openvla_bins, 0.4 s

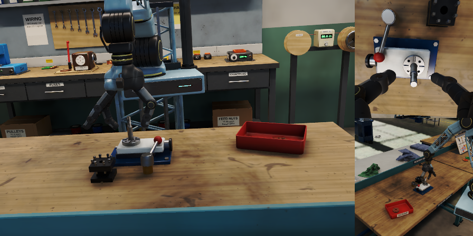R -145 14 1008, 6 96 28, -100 5 5, 67, tips 0 -47 173, 30 119 161, 0 43 175, -30 120 161. Base. Camera 410, -6 -95 -29

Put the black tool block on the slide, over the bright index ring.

128 128 128 128 128 128 118 128 125 129 128 129 126 128 131 129 128 129 126 128 128 128
